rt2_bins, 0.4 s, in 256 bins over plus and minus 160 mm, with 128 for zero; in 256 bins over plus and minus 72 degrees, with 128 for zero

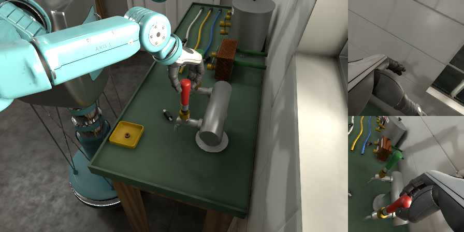R 456 -264 297, 0 0 -100, 79 61 -1, 21, tips 14 28 124, 24 65 125, 6 65 125. L 486 -3 551, 36 -86 -35, -92 -38 -1, 96, tips 15 12 123, 21 -106 124, 4 -106 125. Base. Camera 453 -746 704, -4 68 -74, 100 4 -2

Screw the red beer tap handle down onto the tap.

0 128 128 128 128 128 58 238 128 128 128 128 128 128 128 128 128 128 128 128 128 128 128 0 128 128 128 128 128 128 128 128 128 128 128 128
